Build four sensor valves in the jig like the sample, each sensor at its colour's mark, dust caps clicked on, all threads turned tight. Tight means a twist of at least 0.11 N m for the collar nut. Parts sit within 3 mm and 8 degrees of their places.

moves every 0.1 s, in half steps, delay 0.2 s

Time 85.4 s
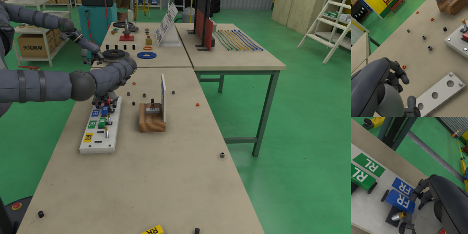C532 R427650502498600498401498490010t518529607i518563608m506545563r490542556l478542551e428591437 L399627572506600500400506501014t518474606i518433608m506456574r490460566l479461559e294565578

hold
hold
Rt500506497i501493497r500501500
Rt500502499i500497499r500501500
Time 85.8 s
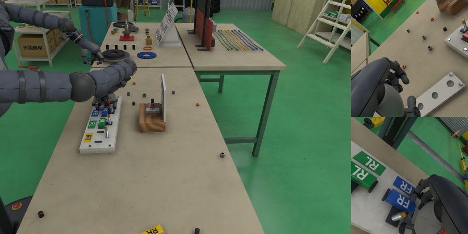C532 R427652502498600498401498490010t518529607i518563608m506545563r490543556l478542551e428592437 L399627572506600500400506501014t518474606i518433608m506456574r490460566l479461559e294565578

Rt500499500i500501500r500499500
Rt500497500i500502500r500499500
R500492500501500503500t500496501i500503500
R501478498502500508500t500495501i500504500e503490499
R501456498t499494499i499508499m500499505r500500503l500498504e508476495
R503442495501504503500t499496499m500498507r500499504l500499503e515470483
R512442470500518500500t499498499m500498508r500499507l501498506e535476439
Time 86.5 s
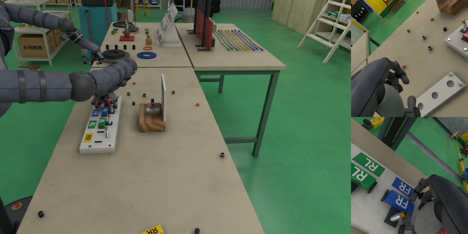C532 R427650502496600499401496489016t518524608i518567608m506545563r490542556l478542551e428591437 L399627572506600500400506501014t518474606i518433608m506456574r490460566l479461559e294565578

R524452437500536500500m500500506l501499502e551488393
R532472417502548501500m500501504r500499504l500500502e550498364
R536490410502554501500m500501503r500500502l500500502e538500357
R533498415499556502500r500500502
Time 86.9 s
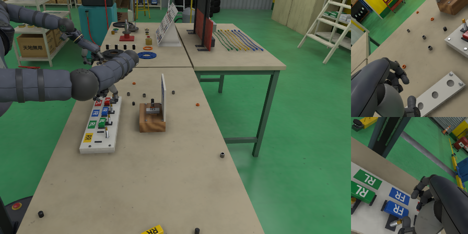C532 R429638496495600500400495503022t517521607i517573607m506542571r490541563l478540556e435587425 L399627572506600500400506501014t518474606i518433608m506456574r490460566l479461559e294565578

R529498422499556502500r500500502
R528500428502556501500l501500502
R527500430502556501500
R527500432500556500500e484490392
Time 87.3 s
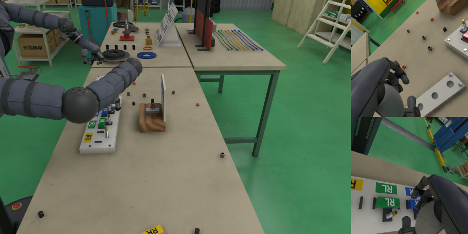C532 R436637478495600502409495542023t517521607i517573607m506543574r490540565l478540558e440587396 L399627572506600500400506501014t518474606i518433608m506456574r490460566l479461559e294565578

R525500436500556500500
R524500437500556500500
R523500439500556500500
R523500439500556500500
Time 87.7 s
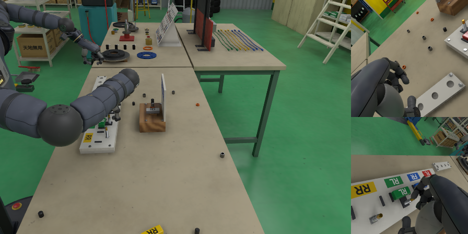C532 R442637464497600504434495575023t517521607i517573607m506543574r490540566l479540559e437586372 L399626572506600500400506501014t518474606i518433608m506456574r490460566l479461559e294565578

R522500441500556500500
R522500441502556501500e458484427
R523498444502556501500e458476434
R523500444500554500500e456480438
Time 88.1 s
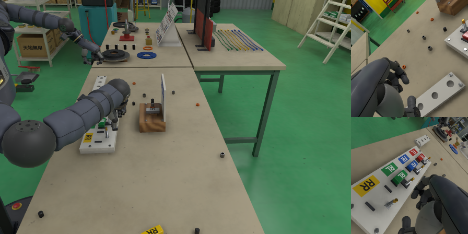C532 R447637451499600505471495596023t517521607i517573607m506543574r490540566l479540559e429584353 L399627572506600500400506501014t518474606i518433608m506456574r490460566l479461559e294565578

R522500445500554500500
R520500444500556500500
R520498444500558500500
R520500444500556500500
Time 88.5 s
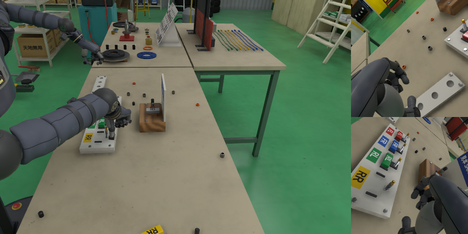C532 R453637437501600506517494598023t517521607i517573607m506543574r490540566l479540559e417580337 L399627572506600500400506501014t518474606i518433608m506456574r490460566l479461559e294565578

R522500445500556500500
R521500447498556499500
R521498447498556499500
R520500444500556500500
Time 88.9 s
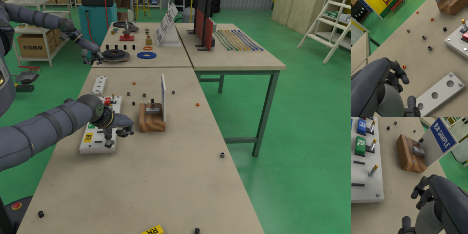C532 R457637427503600505551494586023t517521607i517573607m506543574r490540566l479540559e410579331 L399626572506600500400506501014t518474606i518433608m506456574r490460566l479461559e294565578

R521500443500558500500
R520500444500558500500
R520500444500556500500
R520500444500556500500
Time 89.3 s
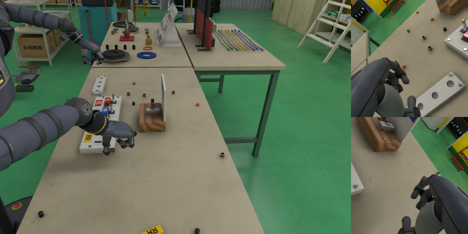C532 R462636413505600503584494553023t517521607i517573607m506543574r490540566l479540559e403579326 L399626572506600500400506501014t518474606i518433608m506456574r490460566l479461559e294565578

R521500443500556500500e497494498
R521500443500556500500
R522500441500556500500
R523502439500556500500
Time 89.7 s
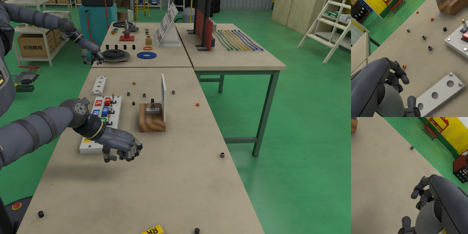C532 R466637401506600501599494515023t517521607i517573607m506543574r490540566l479540559e402578325 L399626572506600500400506501014t518474606i518433608m506456574r490460566l479461559e294565578

R523504439497556501500
R524506437497556501500
R525508436500556500500
R526512431500556500500
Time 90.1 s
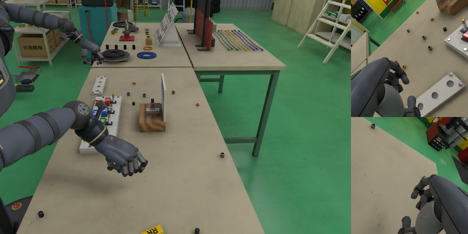C532 R470637389506600499597494478023t517521607i517573607m506543574r490540566l479540559e402579325 L399626572506600500400506501014t518474606i518433608m506456574r490460566l479461559e294565578

R525516429500556500500
R527520425500556500500
R528522428497552501500e518504513
R517514454497534501500e512496507
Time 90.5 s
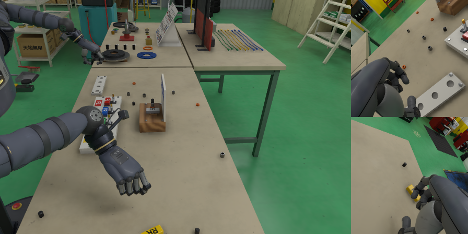C532 R475639374505600497580494440023t517521607i517573607m506543574r490540566l479540559e404580327 L399627572506600500400506501014t518474606i518433608m506456574r490460566l479461559e294565578

R508504484e505498503
hold
R499498502
R500500496500502500500
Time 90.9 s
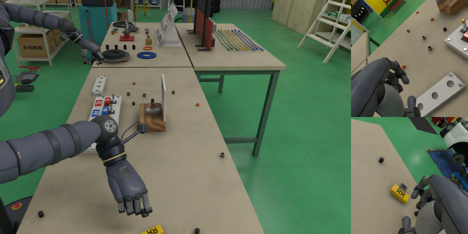C532 R479642364504600495562494422023t517521607i517573607m506543574r490540566l479540559e407581328 L399627572506600500400506501014t518474606i518433608m506456574r490460566l479461559e294565578

R513512471500516500500
R522526445500530500500
R521526447502528501500
R516516463500520500500
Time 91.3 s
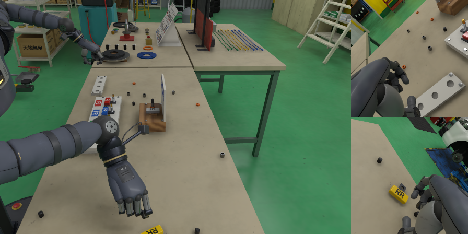C532 R480643362504600495559494419023t517521607i517573607m506543574r490540566l479540559e407581329 L399627572506600500400506501014t518474606i518433608m506456574r490460566l479461559e294565578

R508506484
R500502496
R498500499500500500500
hold
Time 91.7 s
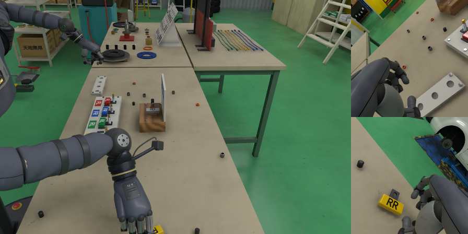C532 R484647353503600495546494411023t517521607i517573607m506543574r490540566l479540559e408583330 L399626572506600500400506501014t518474606i518433608m506456574r490460566l479461559e294565578

R501502498
R507516497500494500500
R510532495500490500500
R510536495500490500500
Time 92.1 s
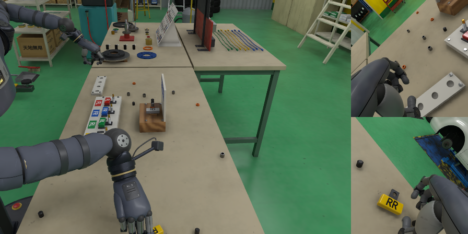C532 R484647353503600495545494411023t517521607i517573607m506543574r490540566l479540559e408583330 L399626572506600500400506501014t518474606i518433608m506456574r490460566l479461559e294565578

R507532497
R503528499
R501524498501498498500
R498514499
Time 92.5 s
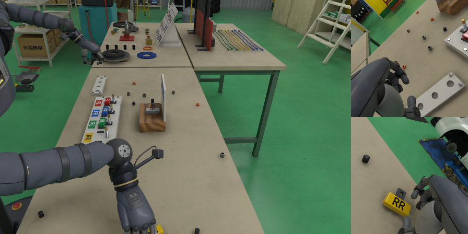C532 R485654352503600495551494414023t517521607i517573607m506543574r490540566l479540559e409585330 L399626572506600500400506501014t518474606i518433608m506456574r490460566l479461559e294565578

hold
hold
hold
Rt500505500i500495501
